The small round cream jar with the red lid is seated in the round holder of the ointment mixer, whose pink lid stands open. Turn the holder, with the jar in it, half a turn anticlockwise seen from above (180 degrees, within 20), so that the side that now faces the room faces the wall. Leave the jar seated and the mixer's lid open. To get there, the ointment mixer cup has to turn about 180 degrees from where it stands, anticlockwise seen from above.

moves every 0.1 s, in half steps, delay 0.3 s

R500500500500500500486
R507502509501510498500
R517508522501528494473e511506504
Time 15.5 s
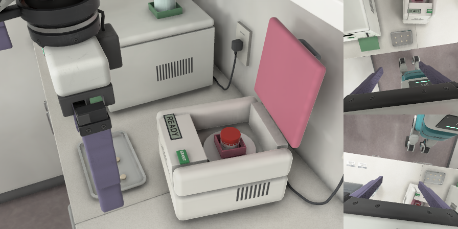C540 R474586327500600500462500593128e420554289 L417582409500600500538500407128e355551433

R532514540503550488500e525514505
R547522558506574482486e532520512
R555526572512590479500e533522522
R560528580516596477487e528518531
R562530579522598476500e520514537
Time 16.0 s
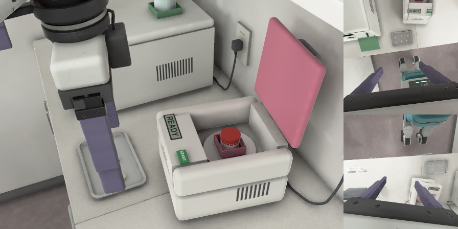C540 R481589335509600501498499600087e425556291 L417582409500600500538500407128e355550433

R561532581528598477500e517514538
R562536579532598477500e520518537
R564538580537596478500e520520540
R561542581541594478500e520524540
R561544581546592478500e518524544
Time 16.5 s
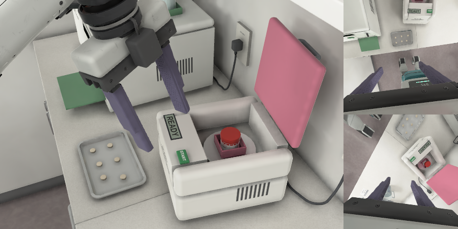C540 R497597357531595503575473560074e431561302 L417582409500600500538500407128e355550433

R561548581550590479500e519528546
R562552579553588478500e516532551
R562554579558584481500e518540552
R562556579561582480500e516548559
R562558579566580479500e516556563
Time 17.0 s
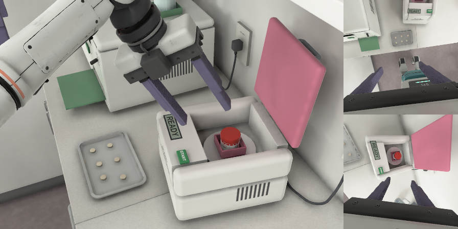C540 R515611382555584505578452459074e437569316 L417582409500600500538500407128e355550433

R561560581568576480500e513570568
R552552568561562483500e510568562
R539538549545544487500e500554547
R523520528528526491500e501536529
R512508512515512495500e504518512
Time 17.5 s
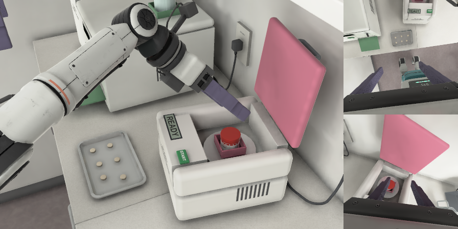C540 R529626400570571507528483405074e440586334 L417582410500600500538500407128e355551433

R505502503e503508502
R503500499501502498500e502504501
hold
R500500500
hold
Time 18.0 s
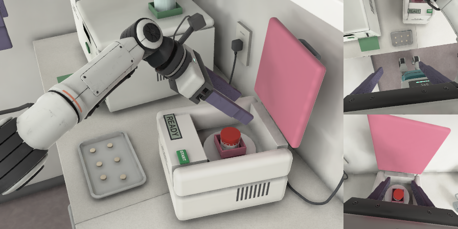C540 R532628404574567508514495401074e440592338 L417582409500600500538500407128e355551433

R508518498
R524548495498500499500
R533570492498502499500
R535574493497502498500
R528566491497500501500
R517562491500496507500
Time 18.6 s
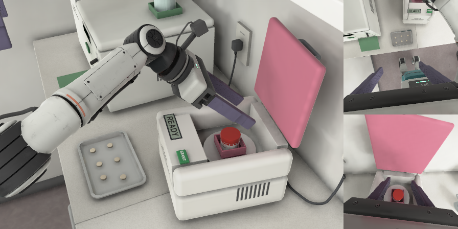C540 R536635404574567507514495401074e442597339 L417582409500600500538500407128e355551433

R504542493496490511500
R488518500488482512500
R480500509486476508500
R481496517488472509500
R482498515486470508500
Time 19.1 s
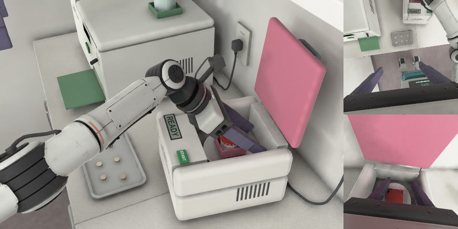C540 R540651402570571508519492402074e444605339 L417582409500600500538500407128e355551433

R481498512485470505500
R480496507482472503500
R477494503478476501500
R478496498480482502500
R477498496487486506500
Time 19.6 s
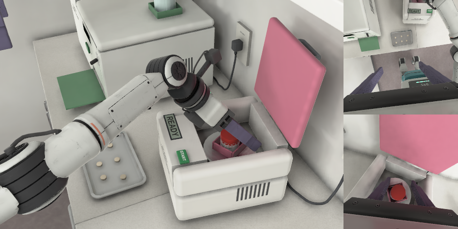C540 R534650405562577515547479414074e445603337 L417582409500600500538500407128e355551433

R478500494494492506500
R483498490498498503500
R489500491500504500500
R497500493504508498500
R507490497511514497500
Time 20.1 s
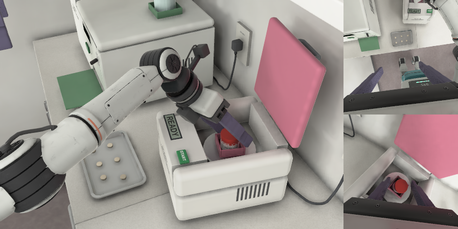C540 R529649404558581513557472423074e446599334 L417582409500600500538500407128e355551433

R517474499516520500500
R528472500519524500500
R533484503521524496500
R535500504521524492500
R537512501521524489500
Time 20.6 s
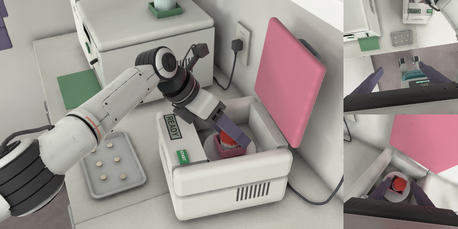C540 R532645403560579512544480413074e445599335 L417582409500600500538500407128e355551433

R533524496518524490500
R527532490512524491500
R511526493502514497500
R492510498492496502500
R481500505487482506500
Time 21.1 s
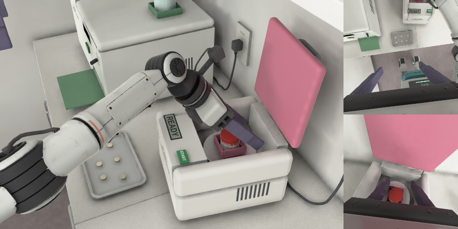C540 R540648403568572512524493403074e445604338 L417582409500600500538500407128e355551433

R481496512489474507500
R481500517489470507500
R484498511487470506500
R485498510484470504500
R485496505481472500500
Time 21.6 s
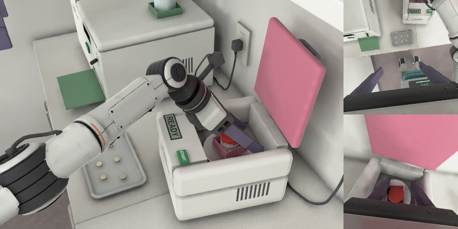C540 R537650404564575514537486408074e445603337 L417582409500600500538500407128e355551433

R485494502482478499500
R487496499486486501500
R485498498489492503500
R483500497492498505500
R484500495494502506500
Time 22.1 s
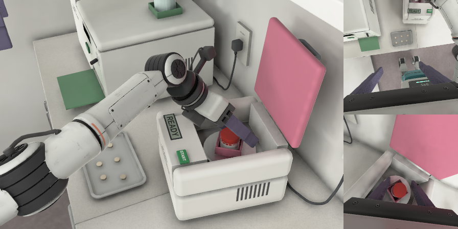C540 R532649405559579516556473422074e445602337 L417582409500600500538500407128e355551433

R487500495497502505500
R489502496498500503500
R491500492
R493500496
hold
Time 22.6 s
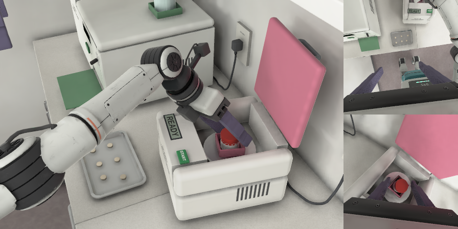C540 R529649404556582512558472424074e444601338 L417582410500600500538500407128e355551433

hold
R499498502
R495490504501502503500
R490478506500502504500
R477460503502500504500
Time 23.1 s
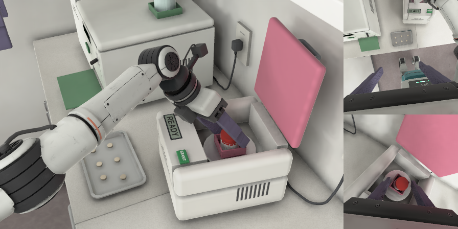C540 R528649404556582512558472424074e445600336 L417582409500600500538500407128e355551433

R465442496503500502500
R459426487505500503500
R451422489504500505526
R446420489504500505500
R442422489504500505540
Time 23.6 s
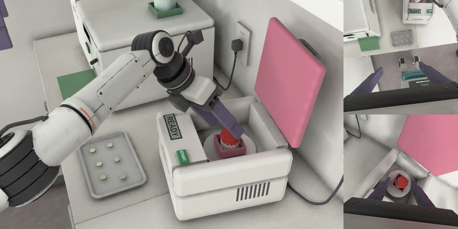C540 R522639404554583513558475423074e444591332 L417582409500600500538500407128e355551433

R438428486504500505540
R439440489504500505527
R452456490
R467472492501500503500
R486488496
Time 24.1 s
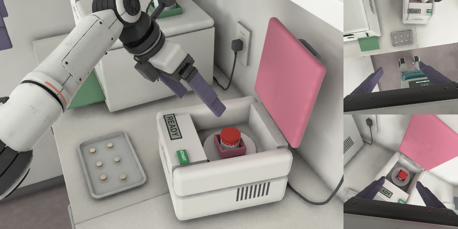C540 R506618400551585517559480422128e441578322 L417582409500600500538500407128e355551433

hold
R500502500
hold
R500500500
hold
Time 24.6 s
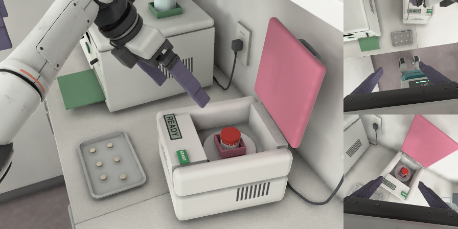C540 R500613399550585517559482422128e439575320 L417582409500600500538500407128e355551433

hold
hold
hold
hold
hold
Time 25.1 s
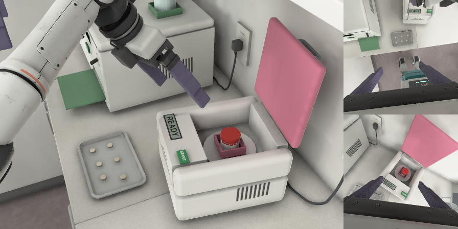C540 R500613399549585517559482422128e439575320 L417582409500600500538500407128e355551433

hold
hold
hold
hold
hold
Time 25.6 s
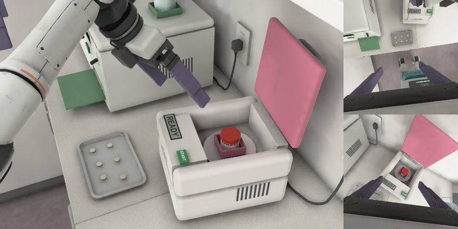C540 R500613399549585517559482422128e439575320 L417582409500600500538500407128e355551433

done
